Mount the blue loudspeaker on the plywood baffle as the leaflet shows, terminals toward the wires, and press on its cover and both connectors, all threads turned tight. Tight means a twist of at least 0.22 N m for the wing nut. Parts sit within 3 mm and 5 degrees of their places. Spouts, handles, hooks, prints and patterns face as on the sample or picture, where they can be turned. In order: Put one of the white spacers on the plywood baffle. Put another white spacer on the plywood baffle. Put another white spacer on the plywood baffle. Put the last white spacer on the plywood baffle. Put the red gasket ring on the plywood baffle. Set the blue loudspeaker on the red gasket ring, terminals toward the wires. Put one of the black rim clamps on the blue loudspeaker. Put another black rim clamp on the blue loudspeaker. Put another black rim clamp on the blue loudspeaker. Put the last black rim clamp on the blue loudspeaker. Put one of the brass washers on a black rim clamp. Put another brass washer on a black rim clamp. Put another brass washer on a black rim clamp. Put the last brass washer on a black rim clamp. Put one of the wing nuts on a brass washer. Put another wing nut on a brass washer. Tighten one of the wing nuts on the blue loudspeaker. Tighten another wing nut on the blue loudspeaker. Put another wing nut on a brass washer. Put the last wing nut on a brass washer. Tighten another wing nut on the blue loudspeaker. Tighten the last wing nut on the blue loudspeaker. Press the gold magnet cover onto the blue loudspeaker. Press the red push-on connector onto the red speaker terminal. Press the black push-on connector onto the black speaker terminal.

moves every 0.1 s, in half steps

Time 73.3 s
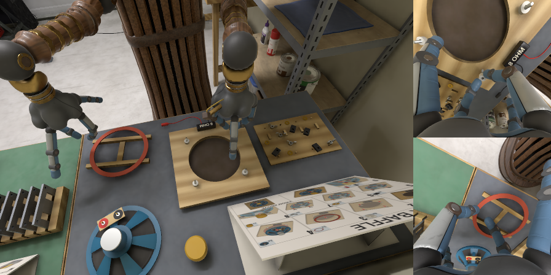C556 R393631340500600500599500489024t500478679i646500658m500522678r354500658e404570444 L516638354500600500400500503013t500517677i616500677m500485676r385500677e518572458

L499508502
L501508502
L501510502
L501510502
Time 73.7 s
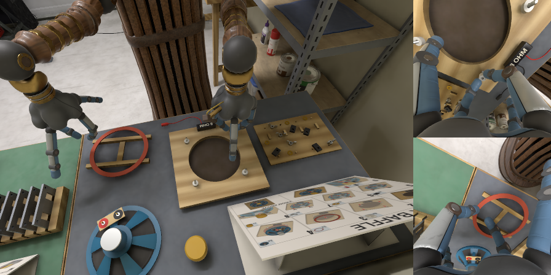C556 R393631340500600500599500489024t500478679i646500658m500522678r354500658e404570444 L516641354500600500400500503013t500517677i616500677m500485676r385500677e518572458

L499510502
L499510502
L501510502
L501510502
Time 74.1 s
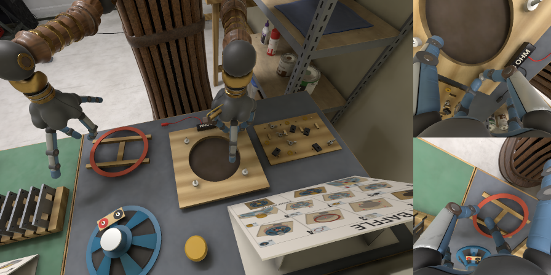C556 R393631340500600500599500489024t500478679i646500658m500522678r354500658e404570444 L516643354500600500400500503013t500517677i616500677m500485676r385500677e518572458

L501510502
L499510502
L499506502
L499502502
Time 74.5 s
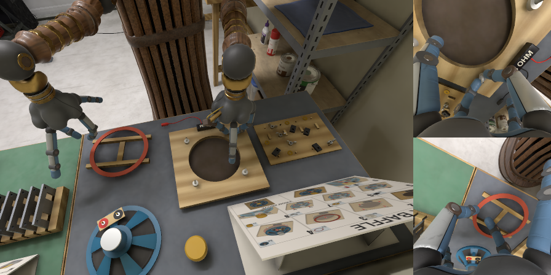C556 R393631340500600500599500489024t500478679i646500658m500522678r354500658e404570444 L515645354500600500400500503013t500517677i616500677m500485676r385500677e518572458

L501500502
hold
hold
hold
Lt500497499m500505498
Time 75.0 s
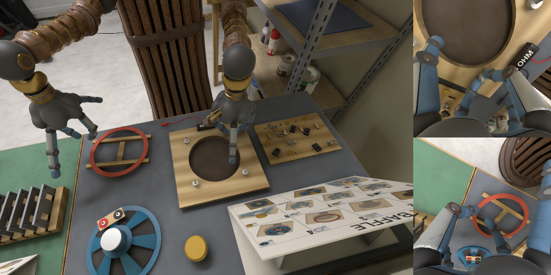C556 R393631340500600500599500489024t500478679i646500658m500522678r354500658e404570444 L516645354500600500400500503013t500517677i616500677m500485676r385500677e518572458

Lt500499499m500502499
R501500502 L499496502t500501500m500499500
R501516502 L499482502
R499536502 L504464501500502500500
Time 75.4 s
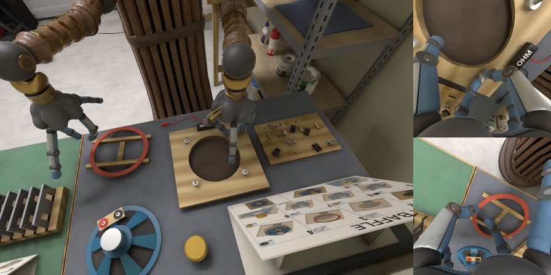C556 R393633340500600500599500489024t500478679i646500658m500522678r354500658e404570444 L515644354500600500400500503015t500518677i616500677m500484677r385500677e518572458

R499554502 L523448499500510500500
R499564502 L548442492500520500500t500502500m500498500
R501556502 L580454485500532500500t500503500i509500496m500496501r491500496
R501540502 L606472480500544500500t500504501i517500491m500494502r481500489
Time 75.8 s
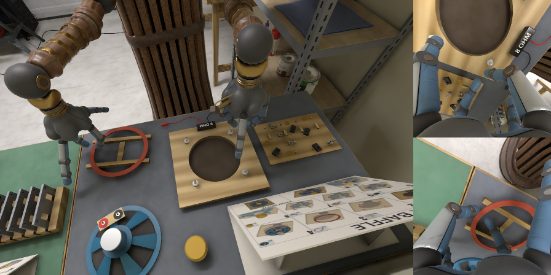C556 R393646340500600501599500489024t500478679i646500658m500522678r354500658e404570443 L526633352500600499402500518018t500520677i618500676m500482676r383500676e519571456

R501520502 L617480479502548501500t500503501i519500489m500495502r480500488
Rt500502500m500499500 L619482480500548500500t500502501i515500490m500496501r481500488
Rt500505500m500496500 L619486480501550498500t500502501i512500491m500497501r487500490
Rt500505500 L619490480501550498500i510500492r491500493
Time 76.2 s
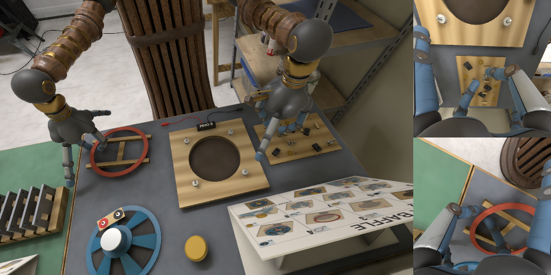C556 R393649340500600500599500489022t500480679i646500658m500521679r354500658e404570444 L552629346499600500416499554027t500523678i638500664m500477678r359500662e525570446

Rt500505500m500495500 L619494480500550500500i507500494
Rt500505500m500495500 L617498479499548498500i504500496
Rt500505500m500495500 L606500480499544498500i502500498r499500499
Rm500495500 L593500484499540498500e533480454
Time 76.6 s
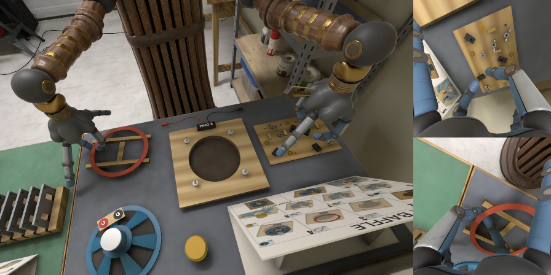C556 R393649340500600500599500489011t500486680i646500658m500516679r354500658e404570444 L578629341499600500441499581028t500524679i645500658m500476679r354500658e534566435

Rt500503498i499500501m500495497r501500501 L568498489499530498500
Rt500507495i494500505m500489493r506500505 L544498492499518498500
Rt500511493i492500506m500485490r508500506 L521500498501508498500
R499500502t500510494i492500506r508500506 L506498500
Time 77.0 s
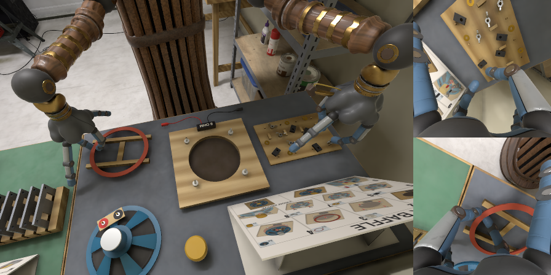C556 R393649340500600500599500489009t500487679i641500662m500515678r359500662e404570444 L589629339499600500455499589028t500524679i646500658m500476679r354500657e538563430

Rt500510494i492500506r508500506
Ri492500505m500486492r508500505
Ri492500505r508500505
Ri492500505r508500505
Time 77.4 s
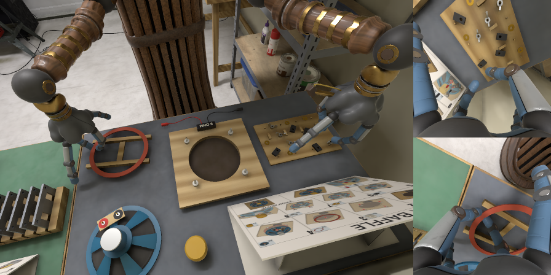C556 R393649340500600500599500489009t500487678i631500668m500515678r369500668e404570444 L589629339500600501455499589028t500524679i646500658m500476679r354500657e538563429

R499490502i492500505r508500505
R499472502i492500504r508500504
R506456502i492500504r508500504
R517450499i493500504r507500504
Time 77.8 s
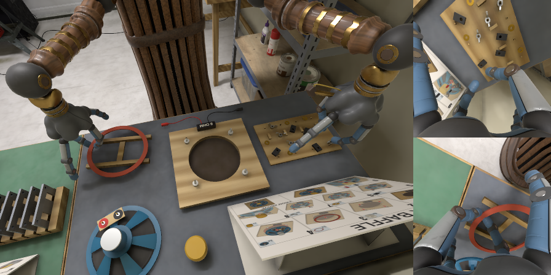C556 R394643340500600500599500489009t500487678i622500674m500515679r378500674e403569444 L589629339500600501455499589028t500524679i646500658m500476679r354500657e538563429

R541454496500498500500
R573468493i496500502r504500502
R601480491500498500500
R615484487501496498500 L499498502
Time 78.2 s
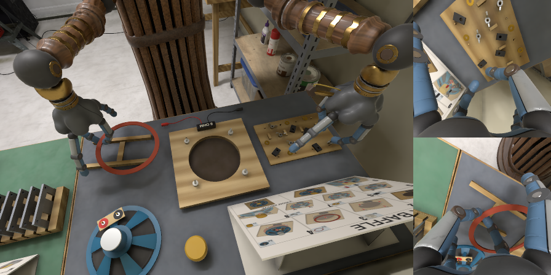C556 R409636339499600500600501490009t500487678i616500677m500515679r384500677e403570443 L589629339500600501455499589028t500524679i646500658m500476679r354500657e538563429

R619486486501496498500
R621488488
R621492488501496498500
R619496488
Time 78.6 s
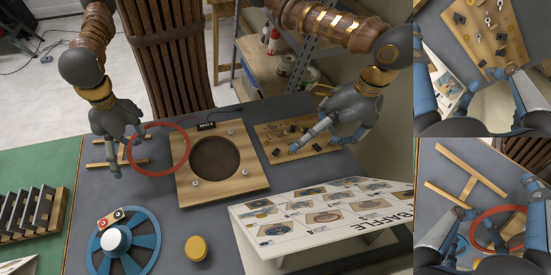C556 R436634335499600500600501493009t500487678i616500677m500515679r385500677e405571435 L589629339500600501455499589028t500524679i646500658m500476679r354500657e538563430

R619498486499496498500
R621500487499496498500
R616504489501496498500
R603506490
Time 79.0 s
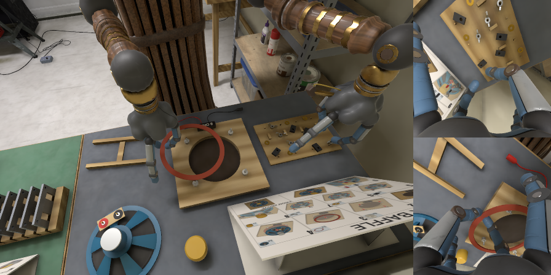C556 R463634332499600500600501495009t500487678i616500677m500515679r384500677e410572422 L589629339500600501455499589028t500524679i646500658m500476679r354500657e538563430

R580506491499498498500
R549506496
R523506499499498496500
R512504502t500509495m501485491
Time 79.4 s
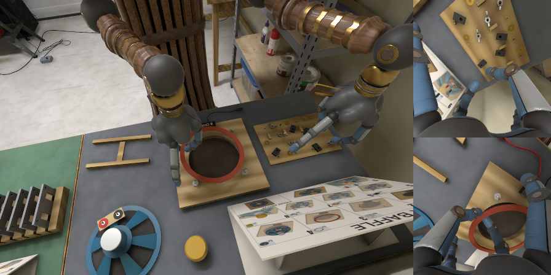C556 R476636331499600500600501497009t500487678i616500677m500515679r384500677e413572415 L589629339500600501455499589028t500524679i646500658m500476679r354500657e538563430

R506502500
hold
hold
hold
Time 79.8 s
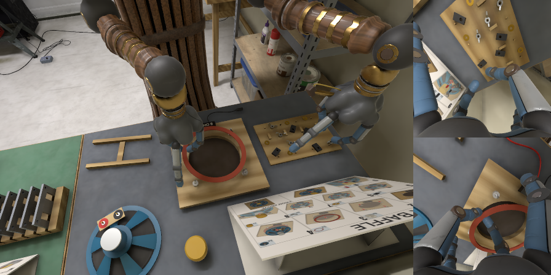C556 R477636331500600500600500497009t500487678i616500677m500515679r384500677e413572414 L589629339500600501455499589028t500524679i646500658m500476679r354500657e538563430

hold
hold
hold
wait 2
R499516504501500496500
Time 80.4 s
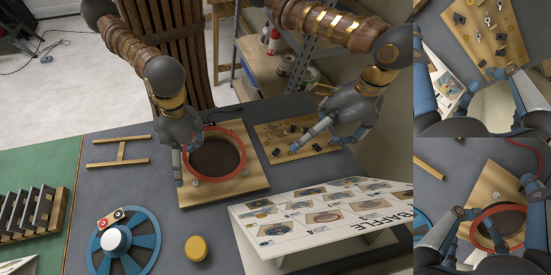C556 R477636331500600500600500497009t500487678i616500677m500515679r384500677e413572414 L589629339500600501455499589028t500524679i646500658m500476679r354500657e538563430

R498532506504500493500
R498532506504500493500
R499524504
R499520504500500500500
